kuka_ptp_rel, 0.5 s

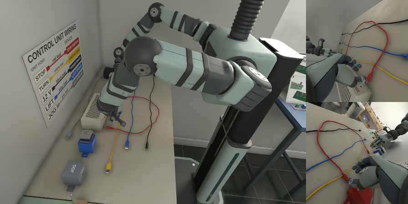R joints 107 23 6 78 -27 -42 -103, 500 -214 54, 3 -1 -100, -17 99 -2, 24, tips 12 21 104, 20 57 105, 5 57 105, -8 34 55. L joints 110 8 17 91 -20 -19 -107, 484 47 59, 23 -4 -97, 30 95 3, 24, tips 13 -21 104, 20 -57 105, 5 -58 105, -8 -34 55. Torso joints 777. Base. Camera 339 646 660, -3 -79 -61, -99 -5 11

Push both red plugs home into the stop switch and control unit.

R: PTP_REL {A1 -0.05, A2 -0.23, A3 0.05, A4 -1.02, A5 -0.21, A6 -2.94, A7 0.25}
L: PTP_REL {A1 -2.73, A2 -1.34, A3 1.89, A4 -9.79, A5 1.12, A6 -15.61, A7 7.03}
L: GRIP(24.2)
